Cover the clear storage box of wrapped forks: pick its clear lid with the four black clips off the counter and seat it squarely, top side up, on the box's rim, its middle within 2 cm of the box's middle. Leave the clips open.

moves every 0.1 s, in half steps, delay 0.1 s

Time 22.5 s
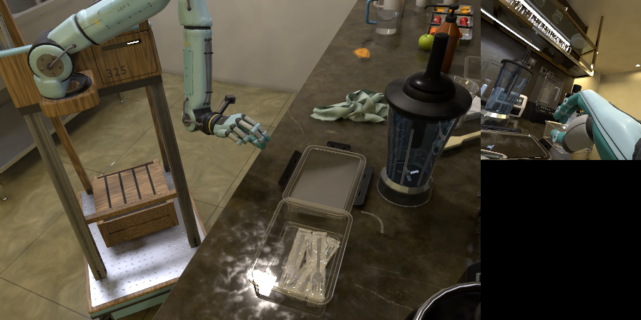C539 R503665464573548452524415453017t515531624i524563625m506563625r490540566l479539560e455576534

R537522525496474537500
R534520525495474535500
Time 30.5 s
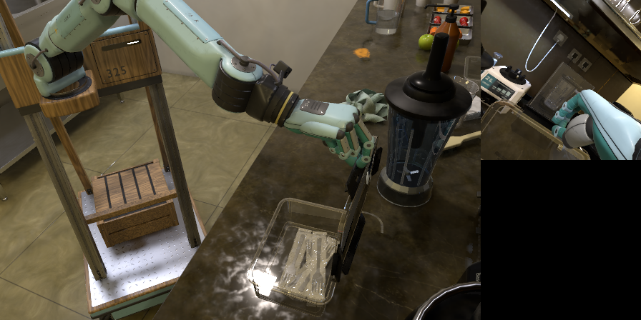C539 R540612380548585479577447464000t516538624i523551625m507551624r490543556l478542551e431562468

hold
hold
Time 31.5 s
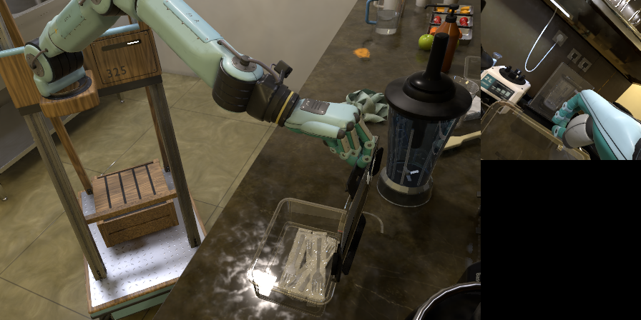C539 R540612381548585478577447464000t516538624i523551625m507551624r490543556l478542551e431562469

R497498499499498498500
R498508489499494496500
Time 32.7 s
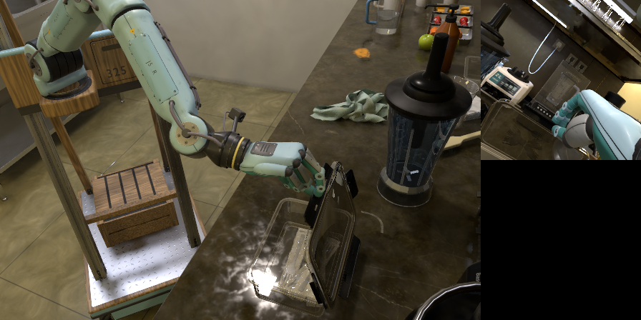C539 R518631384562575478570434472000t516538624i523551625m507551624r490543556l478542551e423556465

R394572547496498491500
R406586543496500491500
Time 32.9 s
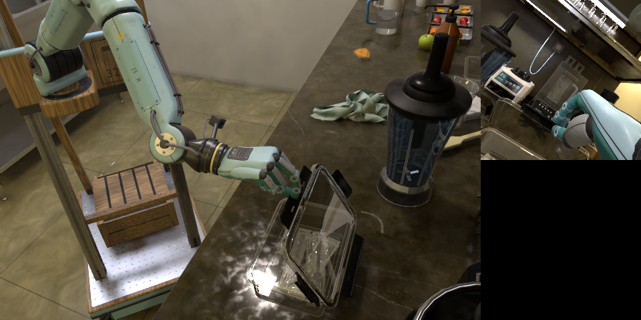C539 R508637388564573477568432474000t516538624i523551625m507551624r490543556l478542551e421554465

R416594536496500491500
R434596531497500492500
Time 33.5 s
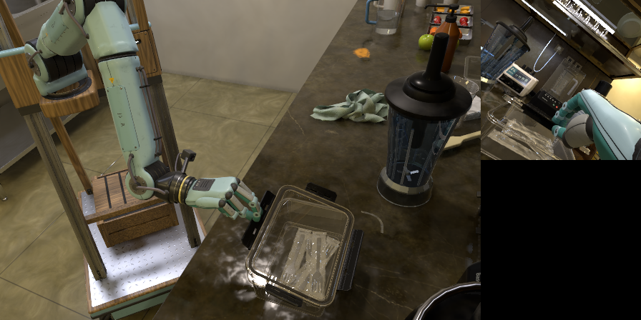C539 R493660394570567475563426476000t516538624i523551625m507551624r490543556l478542551e423565457

R490546507499500496500
R497530509
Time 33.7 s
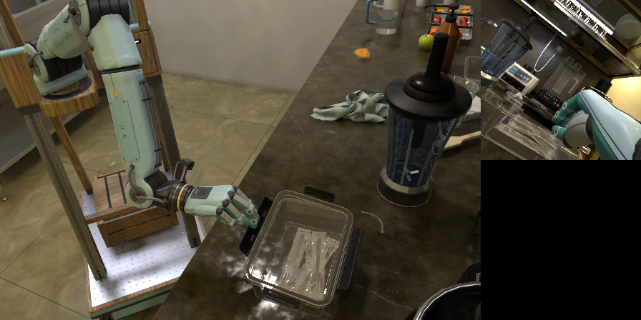C539 R492664394571566475561425476000t516538624i523551625m507551624r490543556l478542551e424568455

R501518512
R502512511
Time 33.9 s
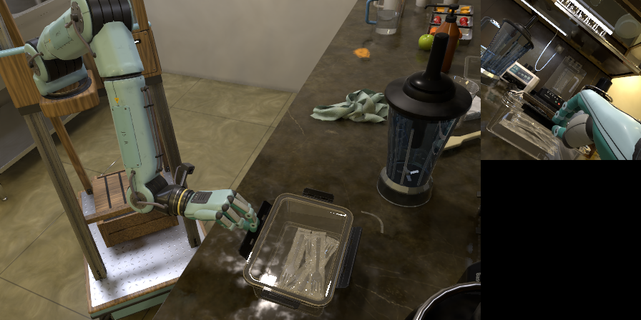C539 R492667395571566475561425476000t516538624i523551625m507551624r490543556l478542551e425570454

R500512507
R499510506
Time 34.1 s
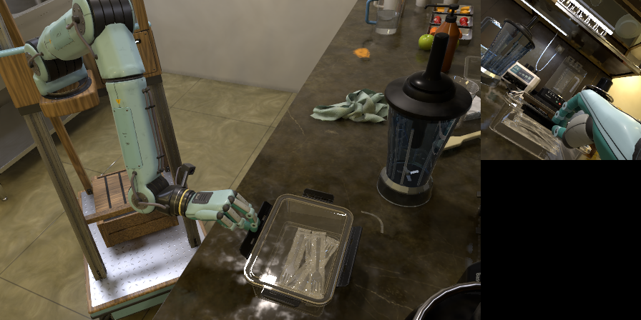C539 R493668396571566475561425476000t516538624i523551625m507551624r490543556l478542551e425571454

R499504503
hold
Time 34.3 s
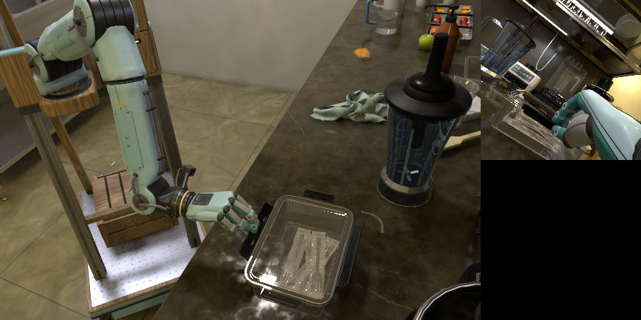C539 R493668396571566475561425476000t516538624i523551625m507551624r490543556l478542551e426572454

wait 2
Rt502514495i498493497m499494498
Rt501505498i499498499m500498499
Rt500499500i500501500m500501500
hold
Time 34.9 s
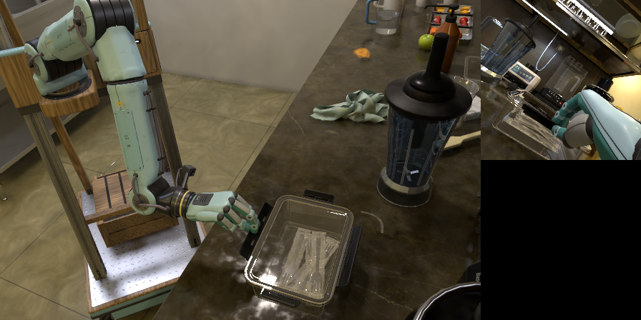C539 R493668396571566475561425476000t516538624i523552625m507552625r490543556l478542551e426571454

Rt500499500i500501500m500501500
Ri500501500m500501500
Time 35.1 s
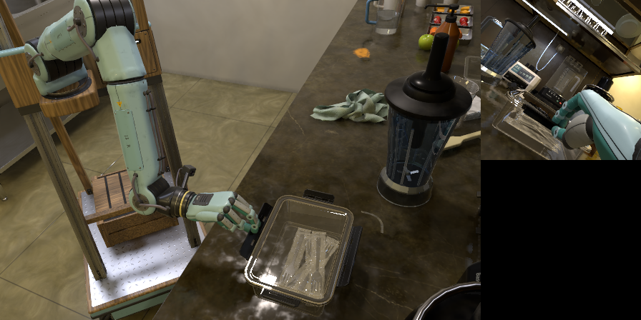C539 R493669396571566475561425476001t516536624i523553625m507552624r490543556l478542551e426572454

Rt500498500i500503500m500503500
R498498501t500493500i500508500m500509500r500498502l500499501
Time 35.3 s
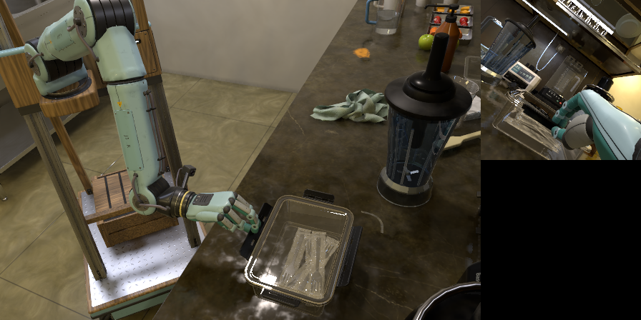C539 R493669396571566475561425476003t515536624i523554625m507553624r490543556l478542551e426572454

Rt500494500i500508500r500497504l501497503
Rt500496500r500498506l501498505
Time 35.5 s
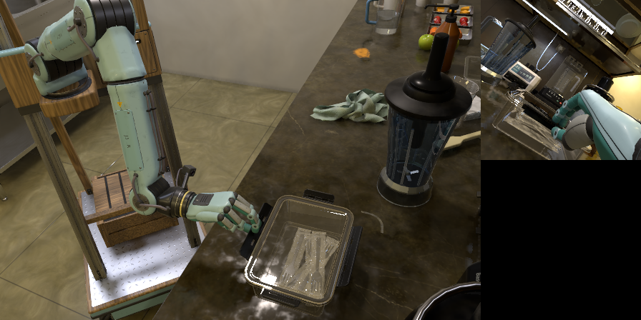C539 R493669396571566475561425476011t515532624i523558625m507558624r490542557l478541552e426572454

R497496502t499500500r500499504
R486492507t500497500i501505500m499505500l500500502
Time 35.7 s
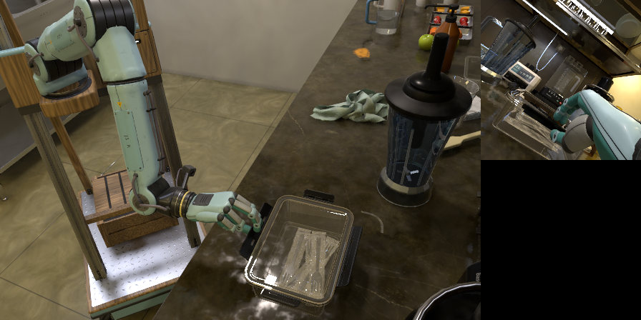C539 R493669396571566475561425476017t515530624i523562625m507562625r490540561l479539555e426572454

R471486515t500498500i500503500m499503500r500500502l500500502
R459472518500502507500t500495500i500506500m500506500r500500502
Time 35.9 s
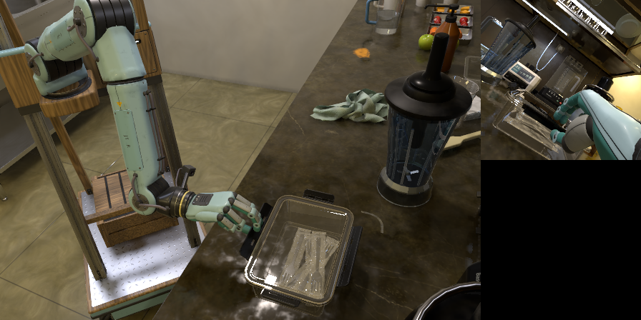C539 R491668396571566475561425476020t515529624i524564625m506564624r490540562l479539556e425570454

R453458523503504515500t500493500i500507500m500507500r500500502
R451436524506506520500t500490500i500510500m500510500r500500502l500500502
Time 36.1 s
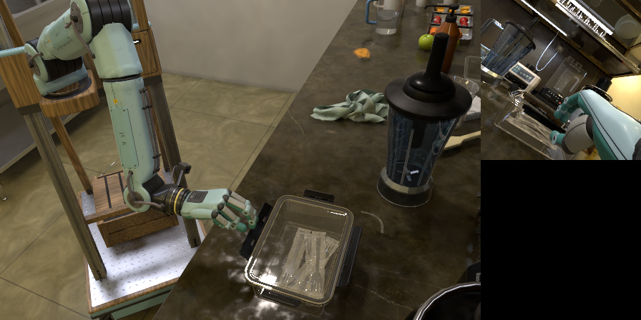C539 R488666398569567474563426476025t515527624i523567625m506567625r490540563l478539558e423565456

R449422525508508522500t500489500i500511500m500511500r500500502
R451412524505506518500t500488500i500511500m500511500r500500502
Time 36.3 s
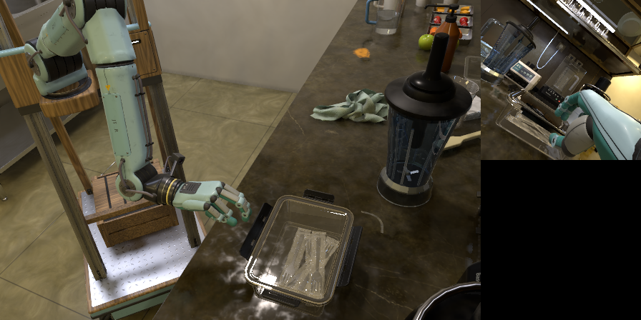C539 R483661400565572475567430473037t515521624i524573625m506573625r490540565l478539559e420556460

R454412525t500488500i500511500m500511500e455412558
R462428519t500488500i500511500m500511500
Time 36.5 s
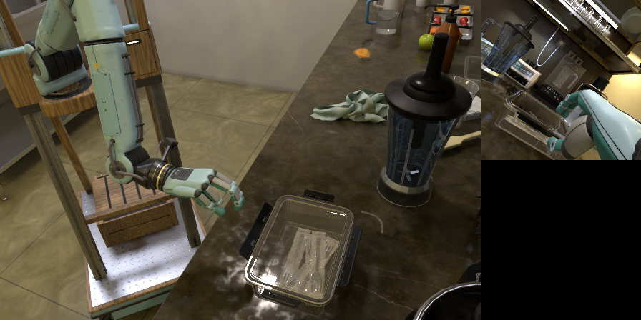C539 R479653402560576474570434471052t515513624i524580625m506580625r490540566l478539559e415548466

R473446514t500489500i500511500m500511501
R485470506t500489500i500511500m500511501
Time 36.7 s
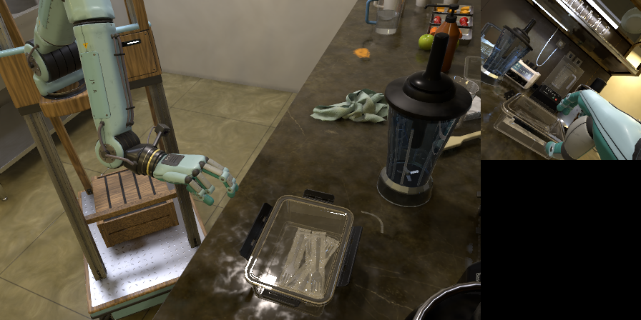C539 R476647404560576474570435471066t515506624i524587625m506587625r490540566l478539559e413544469

Rt500489500i500510500m500511500
R497496502t500489499i500509500m500511500
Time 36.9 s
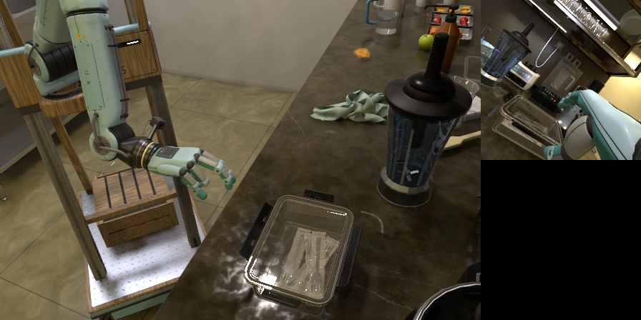C539 R474645404559576474570435471080t515499624i524594625m506594626r490540566l478539559e412542469

Rt500490499i500510499m500510500
Rm500507500
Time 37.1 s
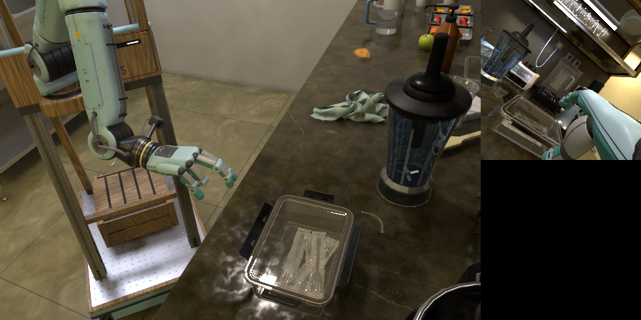C539 R474645404559576475570435471094t515492624i524601625m506601625r490540566l478539559e411542469

hold
hold
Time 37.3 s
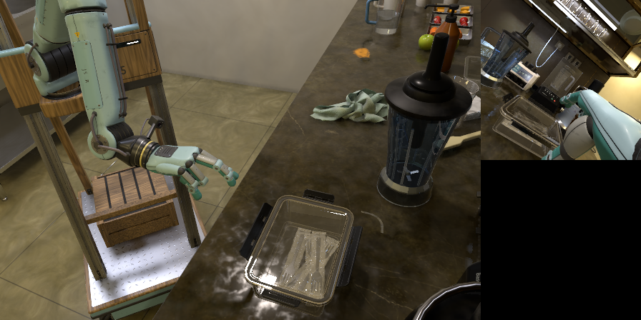C539 R474645404559576475570435471096t515488623i524606624m506606625r490540566l478539559e411542469

hold
R500498500
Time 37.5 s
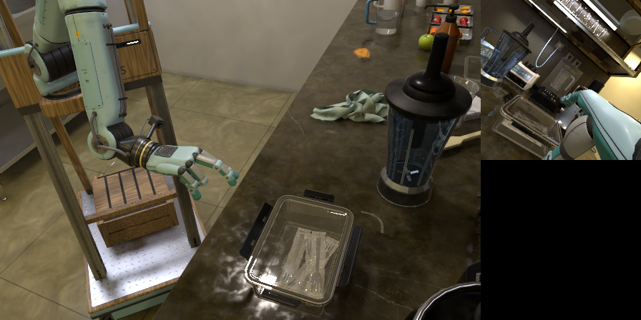C539 R474645404559576475570435471096t515487623i524606624m506606625r490540566l478539559e411542469

hold
hold
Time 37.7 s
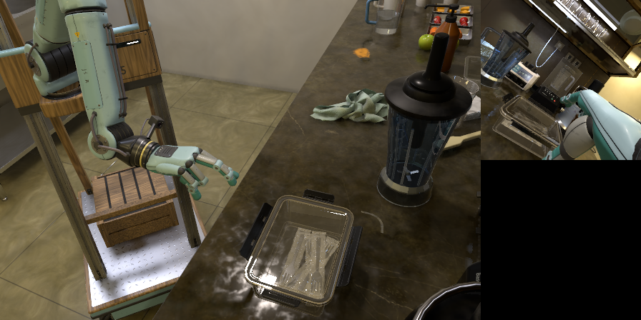C539 R474645404559576475570435471096t515487623i524606624m506606625r490540566l478539559e412542469

hold
hold
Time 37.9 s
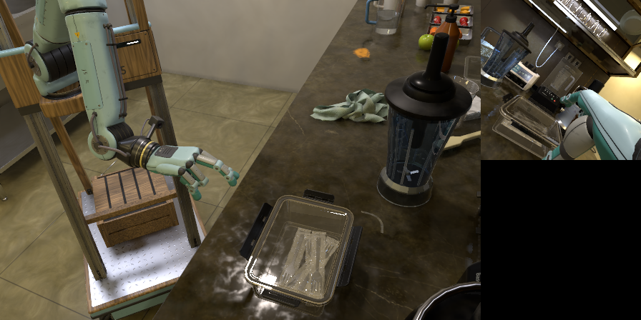C539 R474645404559576475570435471096t515487623i524606624m506606625r490540566l478539559e411543469

hold
hold
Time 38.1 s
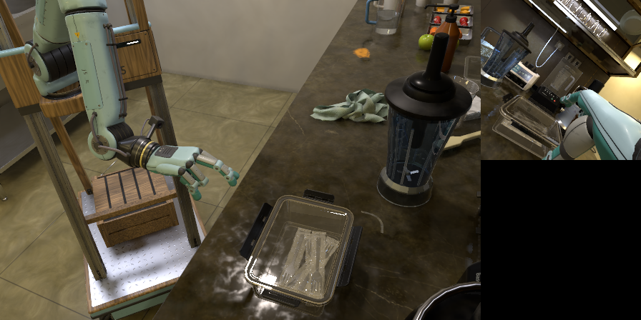C539 R474645404559576475570435471096t515487623i524606624m506606625r490540566l478539559e412543469

done
